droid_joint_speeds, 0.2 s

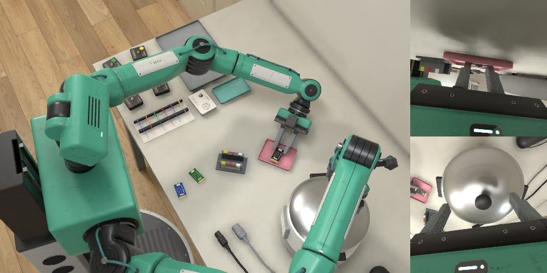R joints 111 38 -96 83 -75 99 -134, 654 -232 270, 0 0 -100, 0 -100 0, 110. L joints 79 18 -97 50 141 -94 69, 639 69 19, -61 -54 -58, 66 -75 0, 27. Torso joints 527. Camera 183 -663 1473, 14 50 -85, 95 -31 -3

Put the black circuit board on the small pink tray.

[0.00, 0.00, 0.00, 0.00, 0.00, 0.00, 0.00, 0.00, 0.00, 0.00, 0.00, 0.00, 0.00, 0.00, 0.00, 0.62, 0.000]
